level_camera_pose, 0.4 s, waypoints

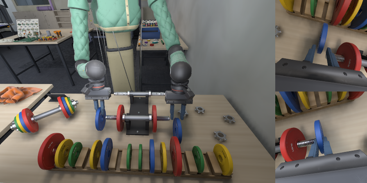R -200 450 447, -2 94 -34, -100 0 5, 15. L 167 452 405, -2 94 -34, -100 0 5, 34. Base. Camera 1365, -2 59 80, 100 3 0
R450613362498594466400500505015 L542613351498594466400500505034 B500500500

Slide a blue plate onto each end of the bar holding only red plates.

R450612362498594466400500505000 L542618345498594465400500505034
